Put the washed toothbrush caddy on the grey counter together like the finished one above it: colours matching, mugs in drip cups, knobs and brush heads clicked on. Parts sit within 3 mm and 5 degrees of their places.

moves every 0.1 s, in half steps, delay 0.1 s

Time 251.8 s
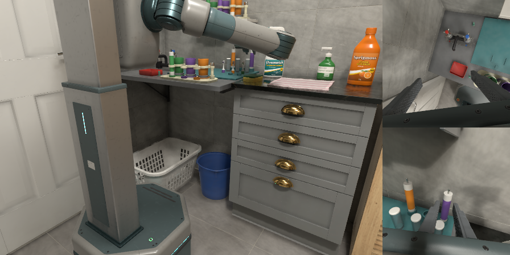C520 R599523641539538584591500458033e591507501 L449442645479595524595525483128e380388613

R499498504
hold
hold
hold
R505504515500500500512
R511512530
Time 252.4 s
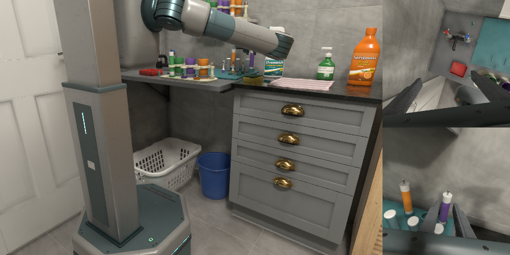C520 R599523642540538584590500457033e590508503 L449442645479595524595525484128e379388613

R517516543
R518518545
R514512531
hold
R501500504502500499500
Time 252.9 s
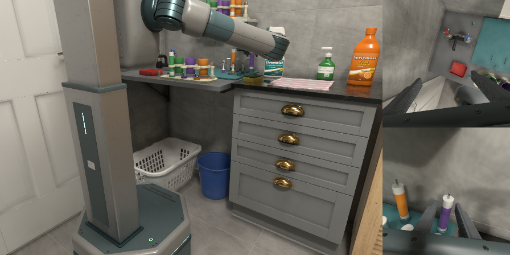C520 R603527650540538584590500457045e588509509 L449442645479595524595525483128e380388613

hold
hold
hold
R498498501500500500474
hold
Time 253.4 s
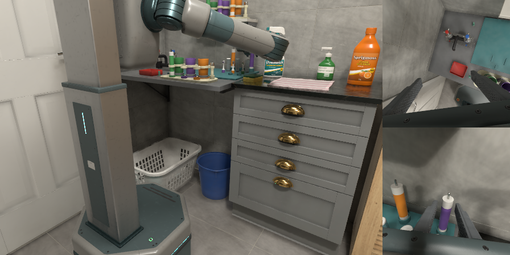C520 R603527650540537584590500457028e588510510 L449442645479595524595525483128e379388613

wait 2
R499494498
R499478498
R499460498
R497442497e508466506
R494430494502500499500e511460501
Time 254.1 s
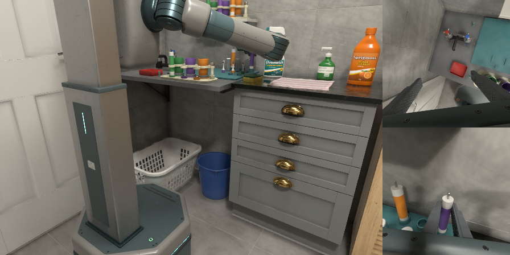C520 R603524650540538584590500457024e589507510 L449442645479595524595525483128e379388613

R486416481504498499500
R477406465508496498500
R465404448509492495500
R452414433509490495500
R435436419507486496500e518478423
